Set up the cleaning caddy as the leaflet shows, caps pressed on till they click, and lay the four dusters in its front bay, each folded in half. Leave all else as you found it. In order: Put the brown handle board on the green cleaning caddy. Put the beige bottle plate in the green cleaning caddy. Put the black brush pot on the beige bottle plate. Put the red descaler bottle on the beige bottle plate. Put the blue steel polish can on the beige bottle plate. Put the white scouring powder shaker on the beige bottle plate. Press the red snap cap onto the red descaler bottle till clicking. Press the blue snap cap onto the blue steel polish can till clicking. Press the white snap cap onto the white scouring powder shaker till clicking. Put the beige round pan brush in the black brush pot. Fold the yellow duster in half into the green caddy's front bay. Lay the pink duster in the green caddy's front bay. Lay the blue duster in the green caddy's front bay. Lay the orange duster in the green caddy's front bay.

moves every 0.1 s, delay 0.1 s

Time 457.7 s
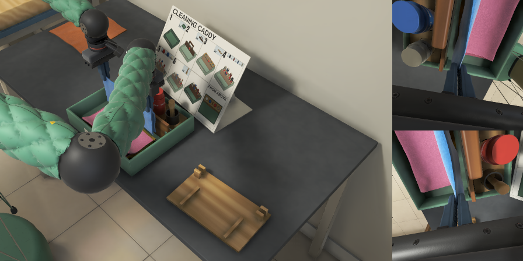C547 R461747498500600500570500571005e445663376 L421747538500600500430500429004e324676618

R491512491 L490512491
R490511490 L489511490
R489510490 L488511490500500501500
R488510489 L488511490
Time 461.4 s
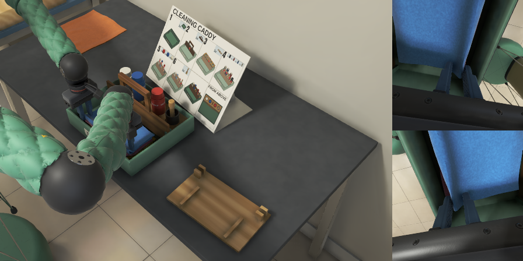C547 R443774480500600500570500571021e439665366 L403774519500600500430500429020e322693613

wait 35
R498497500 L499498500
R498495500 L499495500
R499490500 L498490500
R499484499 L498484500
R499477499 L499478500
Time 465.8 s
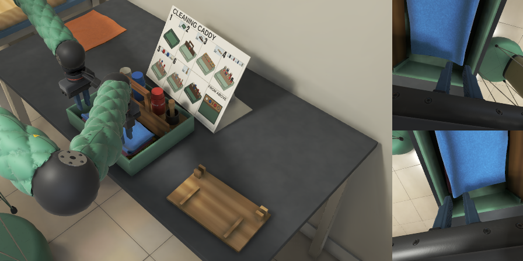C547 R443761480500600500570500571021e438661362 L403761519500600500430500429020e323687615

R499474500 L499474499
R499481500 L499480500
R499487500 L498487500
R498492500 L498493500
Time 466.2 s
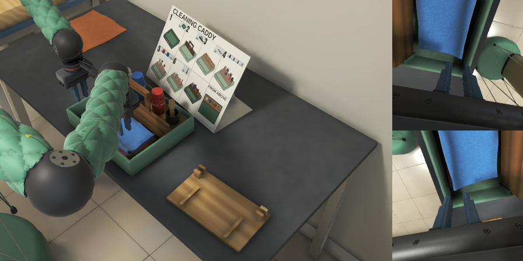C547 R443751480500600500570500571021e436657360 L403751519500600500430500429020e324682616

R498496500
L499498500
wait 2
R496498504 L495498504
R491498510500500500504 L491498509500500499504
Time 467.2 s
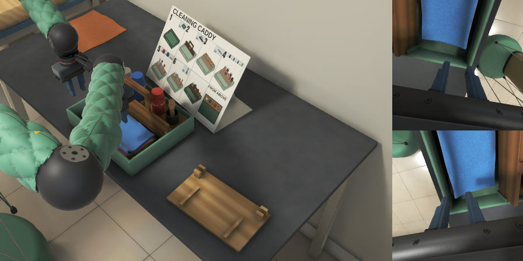C547 R438750487500600500570500571030e440660366 L398750526500600500430500429029e317680622

R468497541 L469497541
R468496542500500500505 L469496541500500500505
R468496541 L468497541
R468497541500500500505e516520551 L469497541500501500505
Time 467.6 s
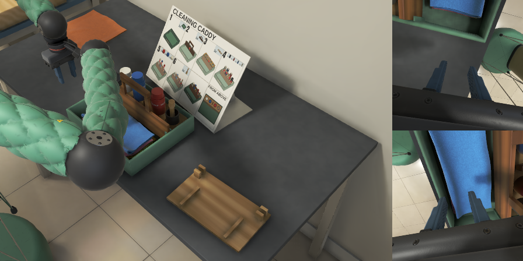C547 R426749504500600500570500571040e448668383 L386749543500600500430500429039e300677634

R468497541e514520554 L469497542
R470497541500500500504e512518555 L469497542501500500504
R472497543 L471497543
R474498544 L475498544e458490515
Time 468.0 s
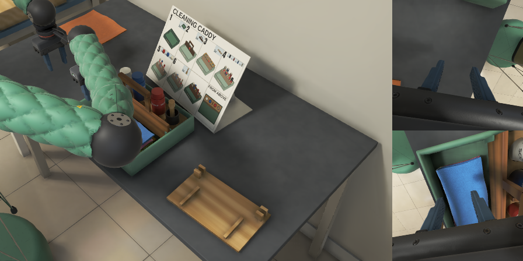C547 R412748523500600500570500571049e455678409 L372748563501600500429501429048e276674646

R477500547 L479500548e459490513
R483501548 L484501548e463492510
R488501551 L489502550
R492502551 L492502550
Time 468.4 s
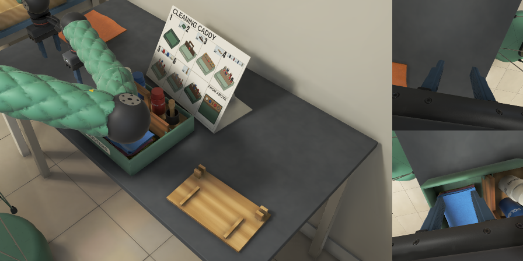C547 R405749541500600500570500571049e456683426 L365749580501600500429501429048e263670650

R494503552 L494503552
R495503551 L495503552500500500500
R495503550 L495503550
R495503550 L495503550e484497502
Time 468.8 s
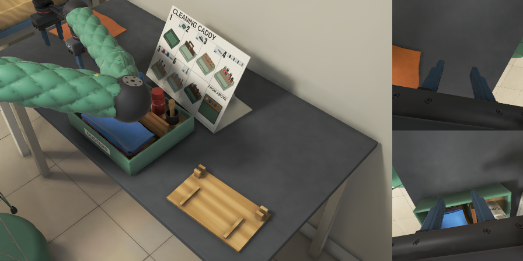C547 R402751564500600499570501571049e454688452 L363751604500600500429500429048e248668652

R494503551e489506552 L495503550e486496502
R495503551e487504552 L496503551e488499502
R496503551 L496503551e492501500
R496504551 L496503551e493502500
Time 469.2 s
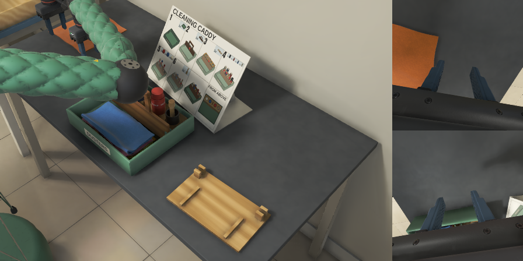C547 R401753586500600499570501571049e449690472 L361753625500600500429500429048e241667653

R496503550 L496502550e496501500
R495503550 L496503550e498501500
R496503550 L496502550e502501500
R496503549 L497502549
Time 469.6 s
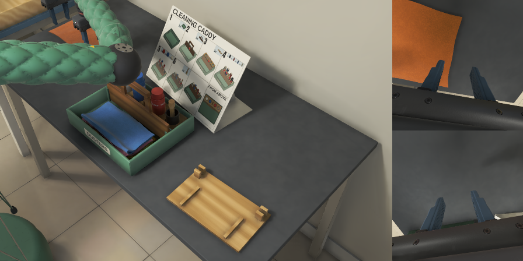C547 R399755605500600499570501571049e444691487 L360754644500600500429500429048e237666653

R497503550 L497502550
R496503550 L497504550
R496505550 L496505550
R497508548 L497508548e516506499
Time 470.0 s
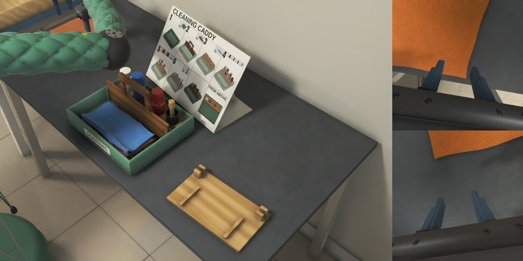C547 R397757628500600499570501571049e432691509 L358757668500600500429500429048e237667653

R499516544 L499515544
R500524540 L501523540
R502530529e465509534 L502529530
R503531520 L502530521
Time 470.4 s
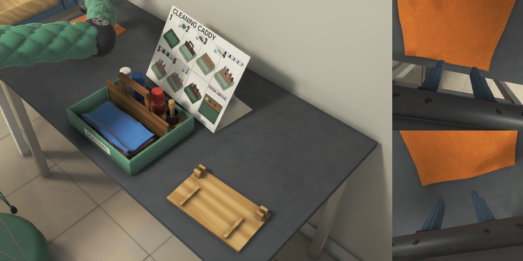C547 R397765647500600499570501571049e419693524 L358765686500600500429500429048e242671652

R503523511 L503522511
R502515505 L501514505
R501505502 L501504501
L500500499
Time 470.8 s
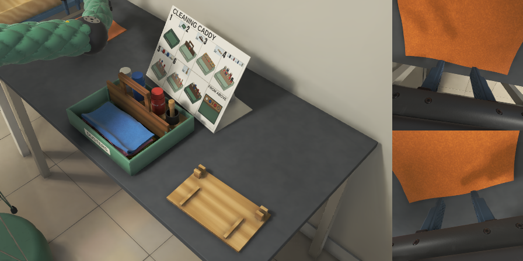C547 R398774652500600499570500571049e415696527 L359774691500600500429500429048e245674651

hold
hold
hold
hold
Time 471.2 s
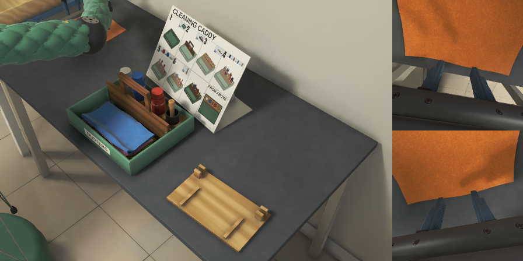C547 R398775652500600500570500571049e414696527 L359774692501600500429501429048e245675651

R501499498 L501498498
R501499497 L502498497
hold
hold
hold
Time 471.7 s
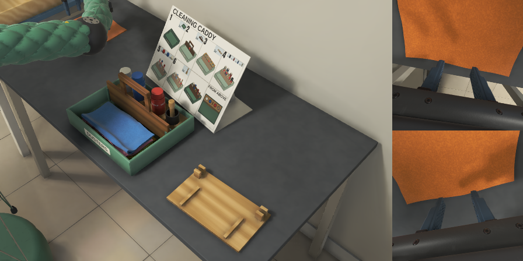C547 R398775652500600500570500571049e415696527 L359774691501600500429501429048e245675651

R500503499 L498504499
R500510499 L497511498
R499517499 L495518498500499500500
R499520499500499500500 L495521498
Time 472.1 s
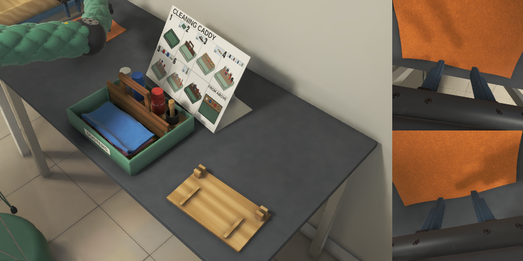C547 R398778652500600500570500571049e414697527 L359777691501600500429501429048e245676651

R499518499 L496519498500499501500e515515495
R500513498 L499514498e516511495
R500508498 L500508498500500500500e515510496
R500504498 L500504498e512509496
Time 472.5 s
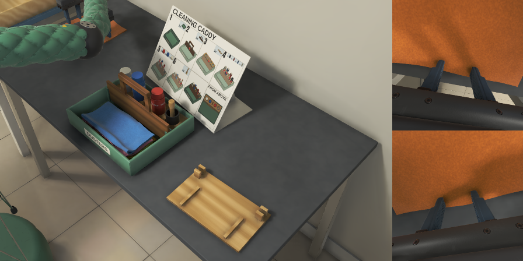C547 R398786652500600499570500572049e411701528 L358786691500600500430500428048e247680650

hold
hold
hold
R500500498500500500490 L500501498500500500490
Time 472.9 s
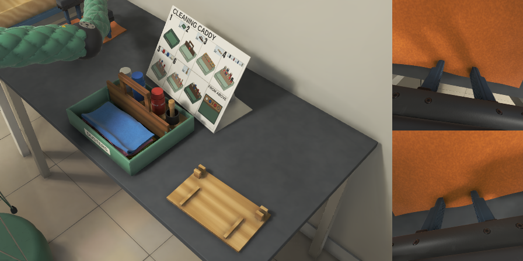C547 R398786652500600500570500572049e410701528 L358786691500600500430500428048e247680650

R500500498500500500490 L500501498500500500490
R500500498500500500490 L500500498500500501490
R500500498500500500490 L499500498500500501490
R500500498500500500490 L499501498500500500490
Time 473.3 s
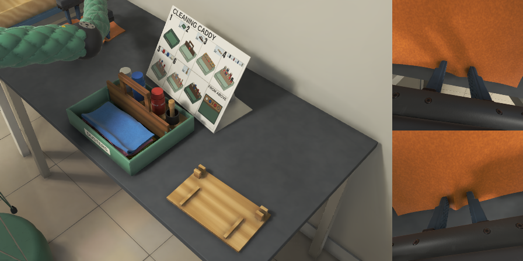C547 R398786652500600500570500572030e410701528 L358786691500600500430500428038e247680650

R500500498500500501490 L499501498500500500490
R499500498500500501490 L500500498500500500490
R500500498500500500490 L500500499500500500490
R500500498500500500492 L500501499500500500490
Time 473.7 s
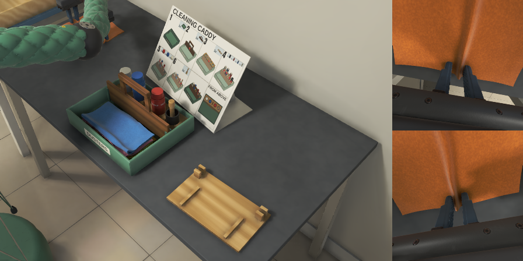C547 R398786652500600500570500572012e410701528 L358786691500600500430500428020e247680650

R500500498500500500494 L499501498500500501490
L499500498500501501493
L500501498500501500494
hold
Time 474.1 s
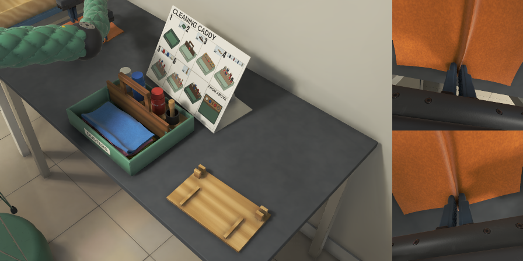C547 R398786652500600500570500572006e410701528 L358786691500600499430500429005e247680650

L500500499
hold
L500500499501500500490
hold
hold
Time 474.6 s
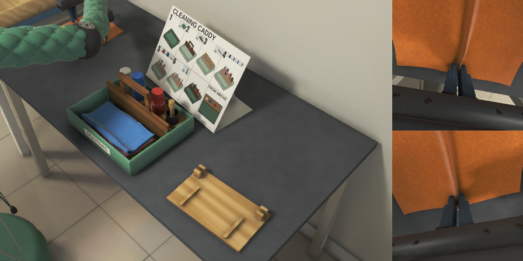C547 R398786652500600500570500572006e410701528 L358786691501600500430500429004e247680650

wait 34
R500498499 L500498499
R500495499 L500495499
R500490498500500500490 L500490499
R500484498 L500484498
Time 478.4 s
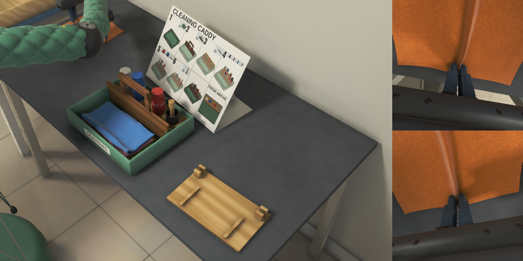C547 R398785652500600500570500572006e410701528 L358785691501600500430500429004e247680650

R500477498 L499476498
R499472498e499487508 L499471498
R500466498e500485508 L500466498e507489502
R500462499e500485508 L500463498e507487502
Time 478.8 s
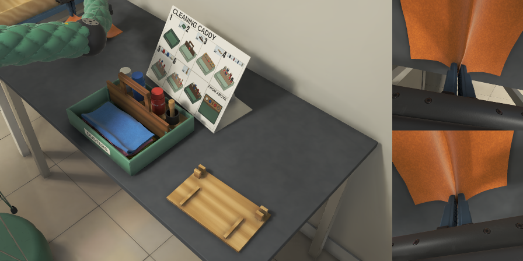C547 R398776652500600500570500572005e414698527 L358776691501600500430501429004e244677651

R500460498 L500460498e504488502
R500459496 L500459497e504488502
R500458492 L500458492
R500461486 L500460486
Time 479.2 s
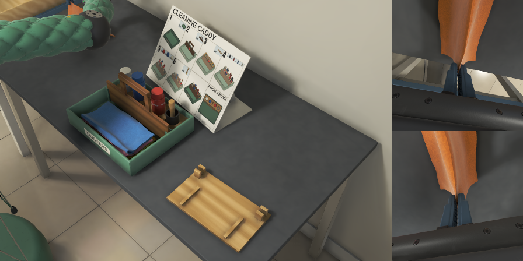C547 R398760651500600500570500572005e418690526 L358760690501600500430501429004e241669653

R500466477 L499466477
R500471469 L499470470
R500475464500501500500 L500475464
R500478463 L500478464e504493501
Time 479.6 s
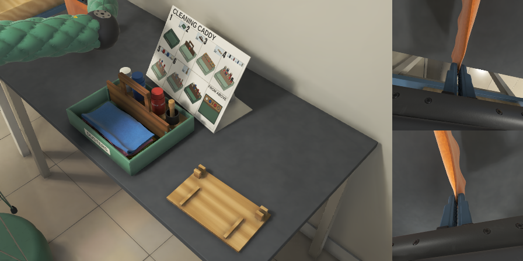C547 R397746640500600500570499571005e429685516 L357746679501600501430501429004e235662654

R500479462e517495480 L500479462
R500480462e517495478 L500480461
R500483461e516497477 L501483460
R501486459 L501485460
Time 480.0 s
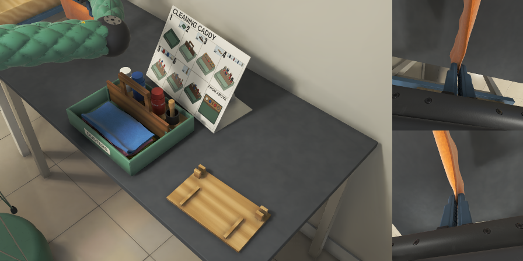C547 R397739625501600501570499571005e438683504 L357739664501600501430501429004e233658654

R502489458 L502488459
R502492458 L502491458
R503494457 L503494457
R503495458 L503495458
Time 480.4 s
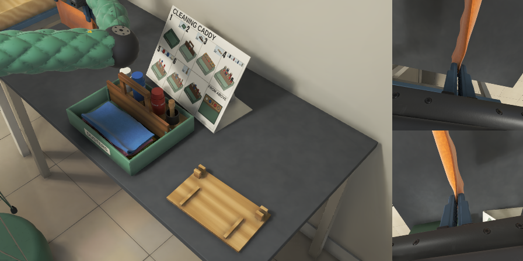C547 R398735608500600501570499571005e445683490 L358735647501600501430501429004e233657654

R503495457 L503495458e515501500
R503495457 L503495457e516500500
R504495457 L503495457e517500500
R504496457 L503495457e520504499
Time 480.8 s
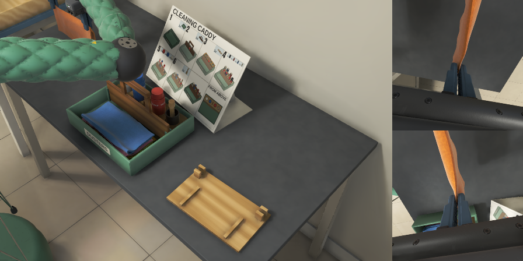C547 R400733591500600501570499571005e451682475 L360734630501600500430501429004e237657654

R503496457 L503495457e520505499
R503495458 L503495458e520504499
R503496457 L503496458
R503494458 L503494459
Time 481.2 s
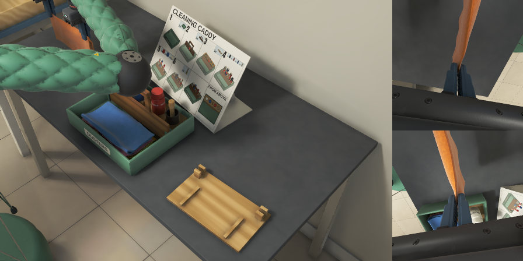C547 R401732576500600501570499571005e454682464 L361733615501600500430501429004e241657654

R503495458 L503495458
R503495458 L503495457
R505496459e504493465 L505496459
R508497459 L508497459
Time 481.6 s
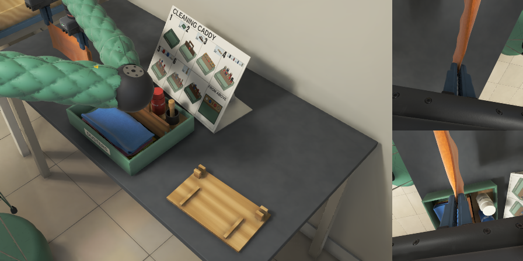C547 R403731557500600501570499571005e457679443 L363731596501600501430501429004e251658653

R514497462 L514497462e537503494
R519498465 L519498465e539504493
R524499468 L524499468e542504491
R527500470 L527500470
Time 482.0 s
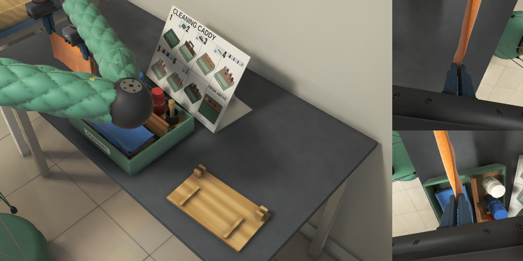C547 R409730544500600500570500571005e458677430 L369730583500600500430500429004e262659651

R529500471499500500500 L528500471
R529499472 L528500472
R528499472 L528500472
R529499472 L529500472e543504483
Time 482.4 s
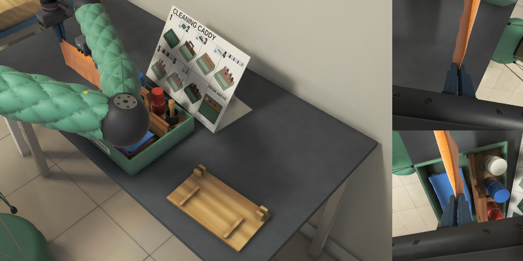C547 R423731530500600500570500571005e456672409 L383731569500600500430500429004e283661645

R529499472 L528499472
R529499471 L529499472
R529500471e493488470 L529500472
R529500472 L529500472
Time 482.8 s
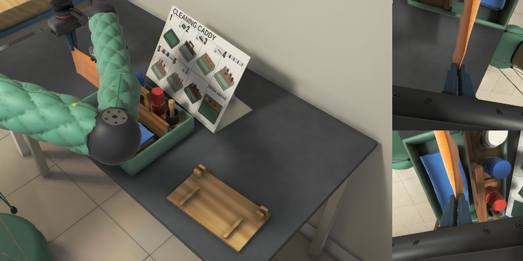C547 R435731519500600500570500571005e452667394 L395732558500600500430500429004e299662638

R529499473 L528500472
R528499472 L529500472e539504475
R528499472 L528499473e537502475
R529500472 L528500473
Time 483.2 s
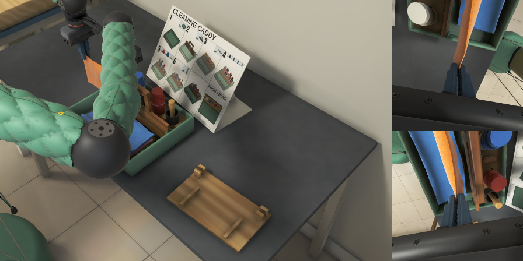C547 R448732507500600500570500571005e448663382 L408732546500600500430500429004e314663629

R528502474 L527502474
R526505477 L526505477
R519510485 L519511485
R513515492 L513516492
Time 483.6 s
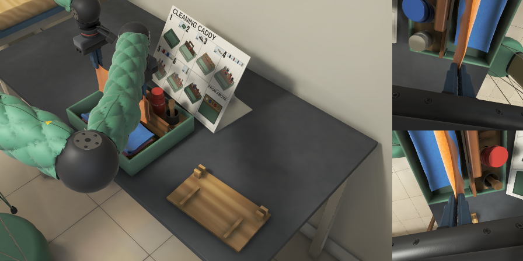C547 R458734498500600500570500571005e445661375 L418734537500600500430500429004e322665622

R507516499 L506517499
R503514502 L503515502
R501509502 L501510502
R500506501 L500505501e505505494
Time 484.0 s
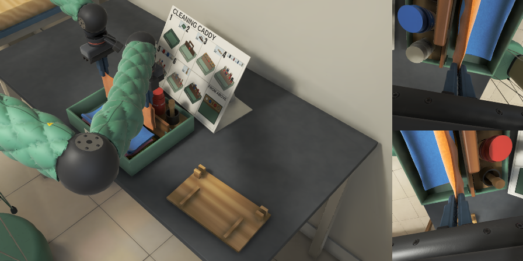C547 R461741498500600499570500571005e445662375 L422742537500600500430500429004e325670618

L499501500e505501495
hold
hold
hold
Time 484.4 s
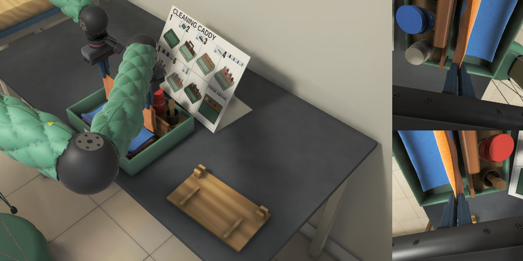C547 R462742498500600500570500571005e445662375 L422742537500600500430500429004e326669618

hold
L498499500
R498498500 L497499500
R497498501 L496499501
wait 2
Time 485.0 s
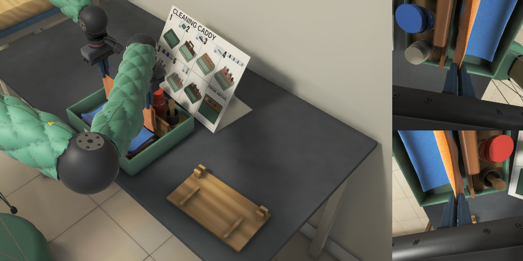C547 R461742498500600500570500571005e445663375 L421743537500600500430500429004e325669618

hold
hold
R498500499 L498500499
R497502499 L497503499
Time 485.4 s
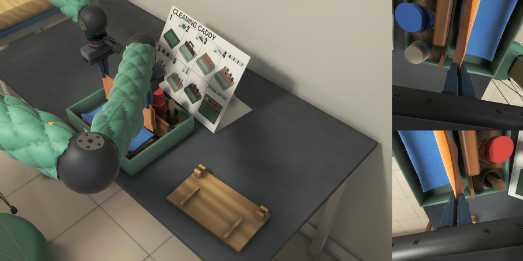C547 R461742498500600500570500571005e445663375 L421743537500600500430500429004e325669618

R496506498 L496507498
R495509496 L495509496
R493512494 L493511494499501501500
R491512492 L491512492
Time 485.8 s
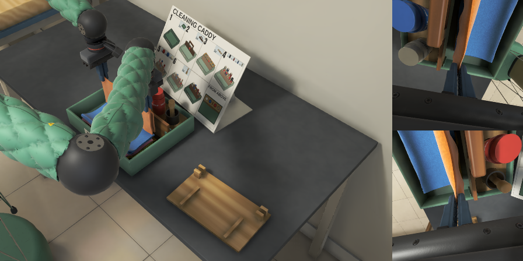C547 R460746497500600499570500571005e445663375 L420746536500600500430500429004e325671618

R490511490 L489511491500500500500
R489511489 L488511489
R488510490 L488510489
R488510490 L488510490
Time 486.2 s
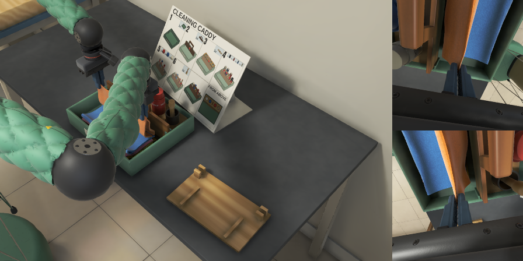C547 R456751493500600500570500571005e443663372 L416751532500600500429500429004e325675617

R488511490500501500500 L488511490
R489510490 L489511490
R489511490 L489511489e504508494
R489511489 L489510490
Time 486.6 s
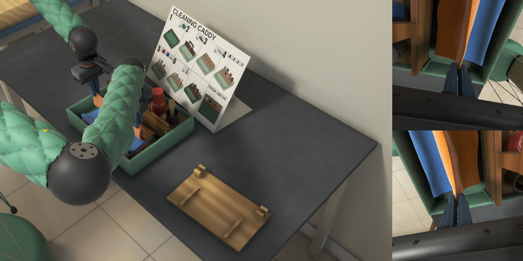C547 R452756489500600500571500571005e442663369 L412757528500600500429500429004e324678617

R488511489 L489511490
R489510490 L488511490
R488511490 L488511490
R488512490 L488511490
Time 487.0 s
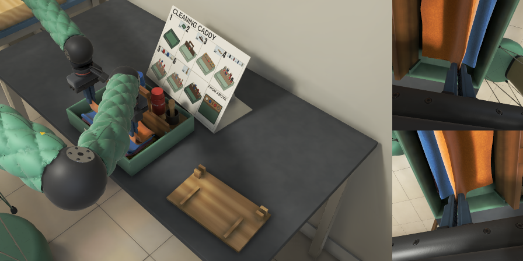C547 R447762485500600500571500571005e440663366 L407762524500600500429500429004e324682616

R489511490 L489511490
R490511490 L489511490
R491510491 L490510491
R491509492 L491509493
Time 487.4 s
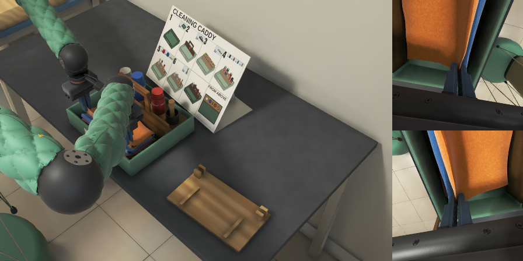C547 R444767481500600500571500571005e439663364 L403767520500600500429500429004e324686614

R493506495 L494506495
R495503497 L496504497
L497501498
R498499499
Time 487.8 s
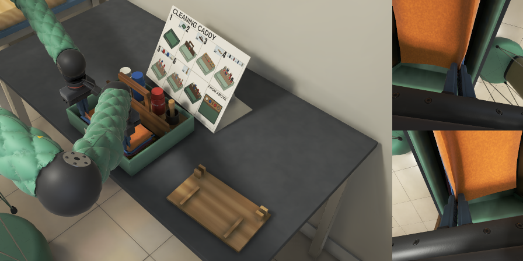C547 R442769479500600500571500571005e438663364 L402770518500600500429500429004e324687614

hold
hold
R499498500500500500516 L498498500500500500516
hold
hold
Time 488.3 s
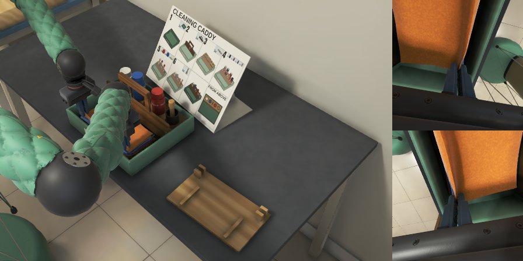C547 R442770479500600500571500571005e438663364 L402770518500600500429500429010e324687614

L499499500
hold
R498496500 L499496500
R498493500 L499493500
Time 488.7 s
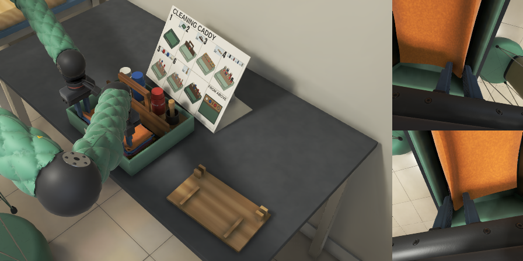C547 R442769479500600500571500571021e438663364 L402770518500600500429500429020e324687614

R499488500 L499488500e504493499
R499482500 L498482500
R499476500 L499476500
R498472499 L499472500
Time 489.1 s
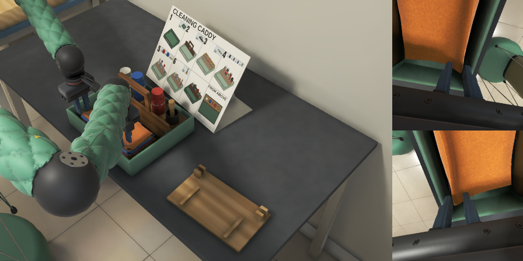C547 R442763479500600500571500571021e437661362 L402763518500600500429500429020e325683615

R498470500 L498470500
R498471500 L498471500
R499475500 L499474500
R499478500 L499479500
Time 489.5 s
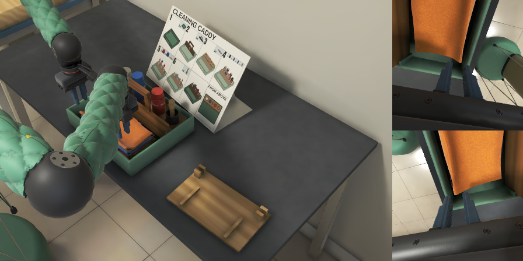C547 R442753479500600500571500571021e436658360 L402753518500600500429500429020e325679616

R499485500 L499486499
R499490500 L499490500e504494498
hold
hold
